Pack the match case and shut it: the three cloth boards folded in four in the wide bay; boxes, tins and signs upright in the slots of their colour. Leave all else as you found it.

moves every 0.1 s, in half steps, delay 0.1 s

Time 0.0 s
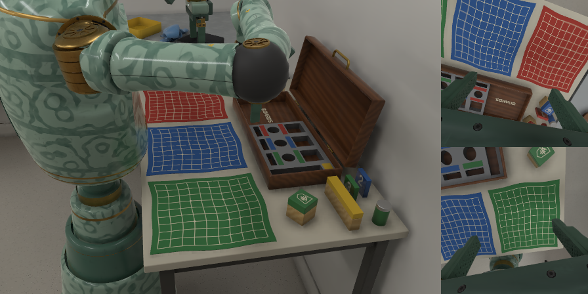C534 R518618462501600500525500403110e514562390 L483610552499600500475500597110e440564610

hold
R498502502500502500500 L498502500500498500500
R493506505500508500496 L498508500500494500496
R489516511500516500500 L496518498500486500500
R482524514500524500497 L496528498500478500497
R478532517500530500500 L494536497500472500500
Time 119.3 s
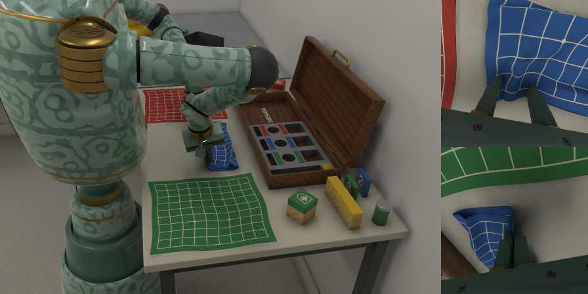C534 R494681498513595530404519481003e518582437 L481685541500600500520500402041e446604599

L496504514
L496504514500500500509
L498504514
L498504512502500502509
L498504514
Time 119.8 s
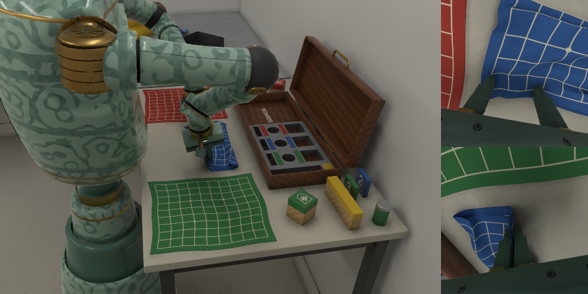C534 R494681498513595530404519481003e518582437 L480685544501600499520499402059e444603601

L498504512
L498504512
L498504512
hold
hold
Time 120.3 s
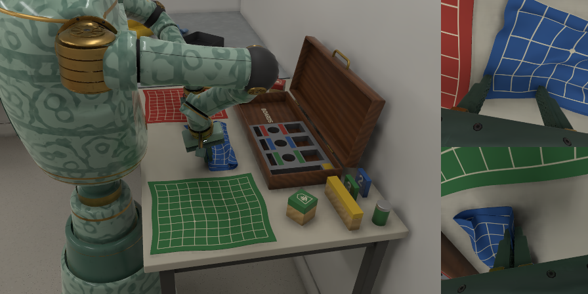C534 R494681498513595530404519481003e518582438 L480685546500600499520499402068e442603602

hold
R500498498500500498514 L499502504
R498496498500500498535 L499498504
R492486497 L499488504
R487474494500500500507 L502476502
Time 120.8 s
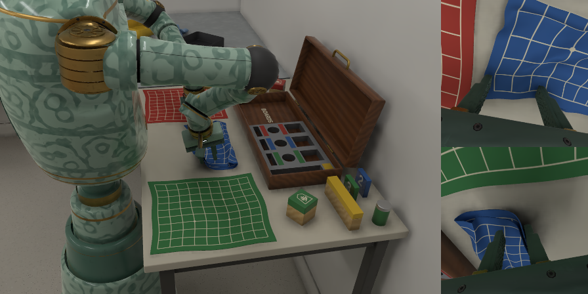C534 R494681498514594530404520481038e518582438 L480685546500600499520499402068e442603602

R482456486e504462497 L502464498
R481444475496500501500 L503458494500500500503
R489444458487502506500 L507462491
R502450442481504510503 L512474487500502500493
R509454431476504511500 L516480484500504500500
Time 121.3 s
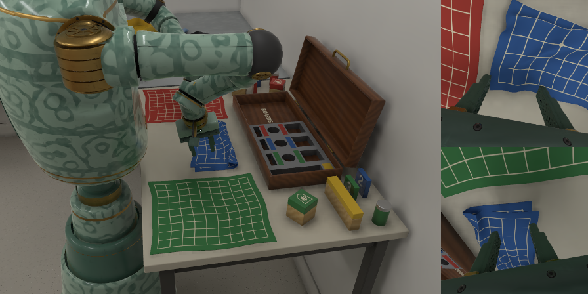C534 R490670493512596526403518481045e519571436 L480676546500600499520499402071e443599603

R512456425474504513500e498428469 L516480482500504500497
R511456427474506513500e497434463 L516482482
R513458427474506511503e499460445 L516482482500502500500
R514466425481504510500e502484422 L515486480
R514478421487502506500e500504409 L515488478e526496487
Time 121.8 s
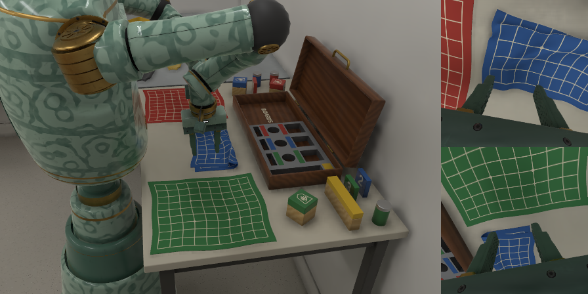C534 R493658475503600506402504483051e519556425 L485672541500600499517499401061e449598601

R513490419e495518399 L515492476
R513494417496500501500e488520392 L515492476
R511502417e478532386 L511498475
R515500419498500500505e469530385 L515496478
R515500419e458526388 L515494476
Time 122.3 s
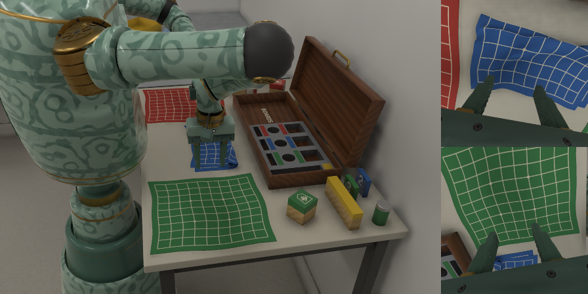C534 R497655452500600500401500484051e515561392 L489669535500600500517500401061e456597596

R513502419e449526393 L511496475
R513500419500500500500e436526391 L515494478
R513500419e425524393 L515494478
R512500423e420528405 L513494477
R511500429e421526421 L511496477
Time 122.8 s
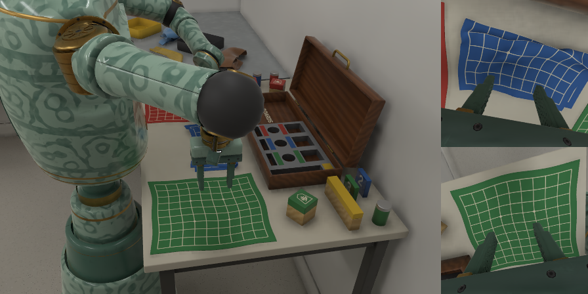C534 R500656433500600501401500483056e502567369 L493669530500600500517500401061e460598593

R507500444498500500503e438518446 L508498483
R505500464e460512469 L507498491
R504498484
R501498494500500500496
R500500500500500500500 L498500500
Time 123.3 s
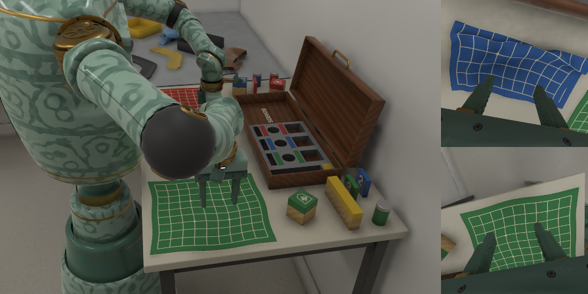C534 R501655420500600500401500483058e487571356 L495668526500600500517500401061e463599589

hold
hold
hold
L500504500
L500510500500502500500
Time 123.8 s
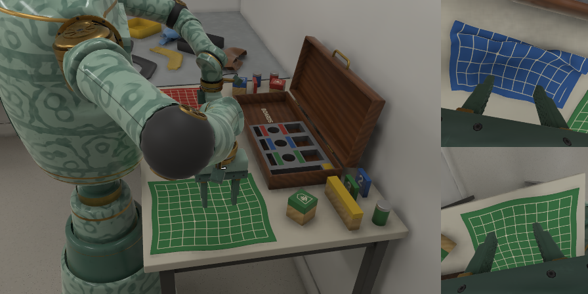C534 R501656420500600500401500483055e487571356 L495668526500600500517500401061e463599589

L498520502
L498530502500502500500
L500534502500502500500
L500536502
L500536502500502500500
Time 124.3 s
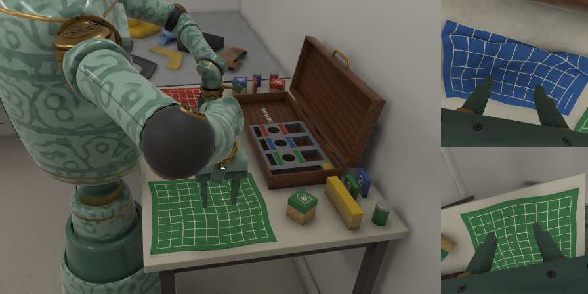C534 R501656420500600500401500483055e487571356 L495675526500600500515500401061e463602588

L500536502
L500536500500502498500
L500532500
L500524500
L498514500
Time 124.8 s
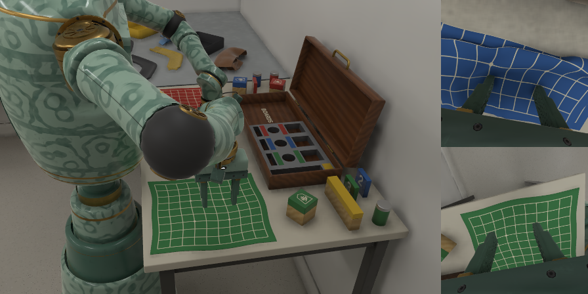C534 R501656420500600500401500483055e487571356 L495684526500600500514500401061e461606587

L500506500
L498504500500500500497
hold
hold
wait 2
L500504502500500500490
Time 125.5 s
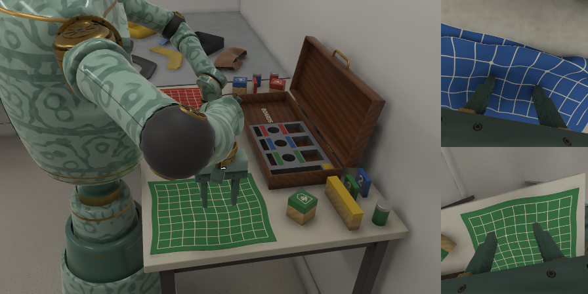C534 R501656420500600500401500483055e487571356 L495685526500600500514500401058e461607586

L500504502500500500490
hold
hold
L500504502500500500490
L500504502500500500490
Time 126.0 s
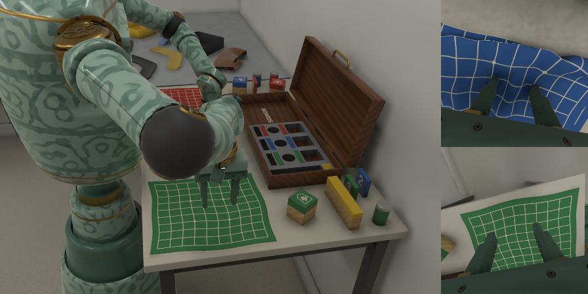C534 R501656420500600500401500483055e487571356 L495685526500600500514500401039e461607586

hold
hold
L498504500500500500490
L498504500500500500490
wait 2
L500504502500500500490
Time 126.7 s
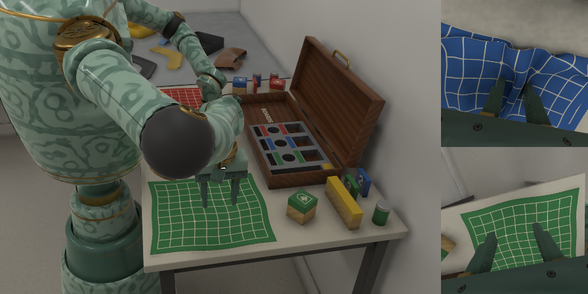C534 R501656420500600500401500483055e487571356 L495685526500600500514500401029e461607586

L500504502500500500490
hold
hold
L498504500500500500490
L498504500500500500490
hold
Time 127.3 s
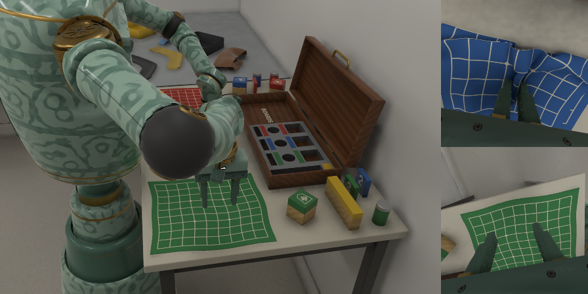C534 R501656420500600500401500483055e487571356 L495685526500600500514500401011e461607586

hold
L500504502500500500495
L500504502500500500495
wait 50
L498494500
L498482500
L500462500
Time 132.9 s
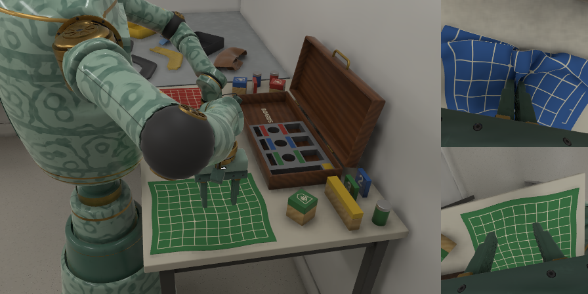C534 R501656420500600500401500483055e487571356 L495684526500600500514500401004e461607586

L500442500
L500432500
L500428500
L502428500
L502428500
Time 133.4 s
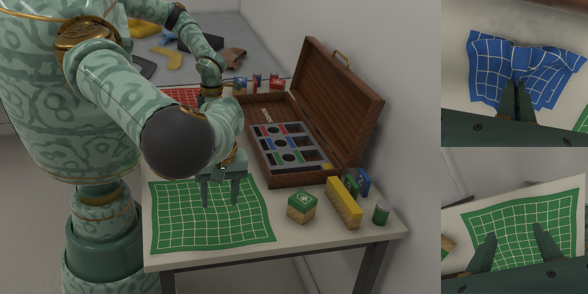C534 R501656420500600500401500483055e487571356 L495668526501600500514500401004e463598590

L506430501
L510430499
L512430498
L514430498
L520434499
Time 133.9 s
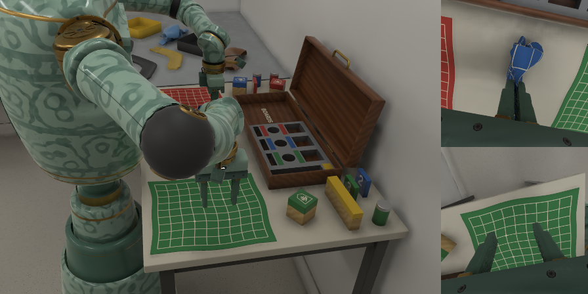C534 R501656420500600500401500483055e487571356 L497652526501600500514500401004e466590591

L526444499
L540458501500498502500
L552474503
L562484504500496500500
L568490505
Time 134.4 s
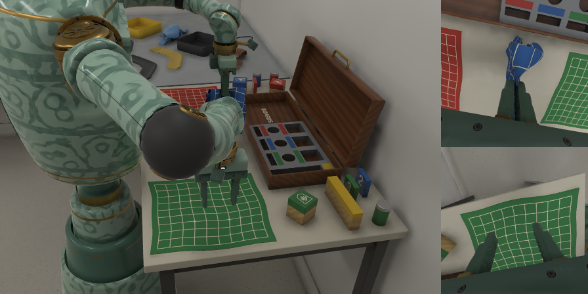C534 R501656420500600500401500483055e487571356 L506639526500600500514500401004e470582589

L570494507
L570496507500498500500
L570496507500496498500
L572494505500496498500
L572498507
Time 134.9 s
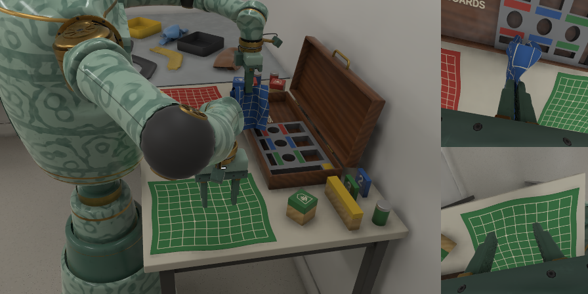C534 R501656420500600500401500483055e487571356 L526638528499600499518500402004e478579580

L570502507500498498500
L566510507
L568518507
L565522508
L558522507
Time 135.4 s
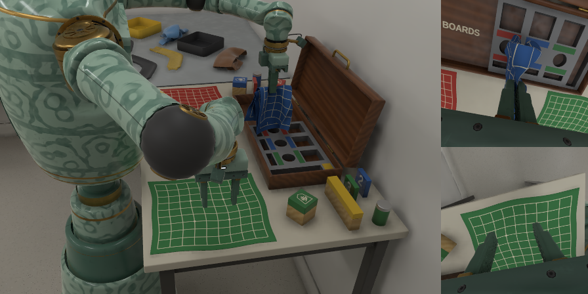C534 R501656420500600500401500483055e487571356 L544640529500600499519499402004e484579567

L544518506502500498500
L530512504
L514506502
hold
hold
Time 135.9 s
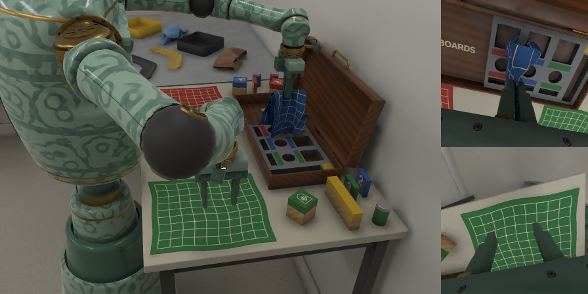C534 R501656420500600500401500483055e487571356 L552643530500600500519500402004e487580560

hold
hold
hold
hold
hold
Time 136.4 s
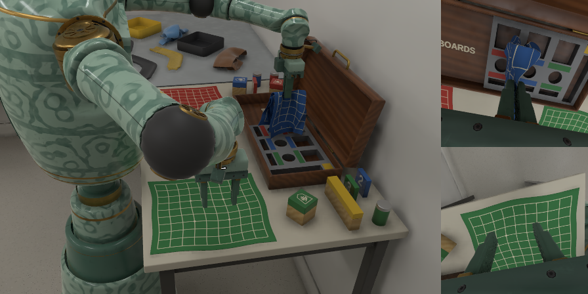C534 R501656420500600500401500483055e487571356 L552643530500600500519500402004e487580560

hold
hold
hold
hold
hold
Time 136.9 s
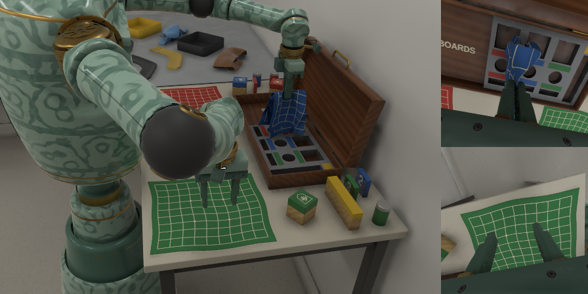C534 R501656420500600500401500483055e487571356 L552643530500600500519500402004e487580560

hold
hold
hold
hold
hold
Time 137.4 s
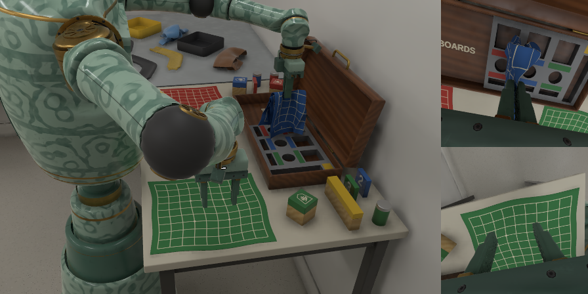C534 R501656420500600500401500483055e487571356 L552643530500600500519500402004e487580560

hold
hold
hold
hold
L499504506
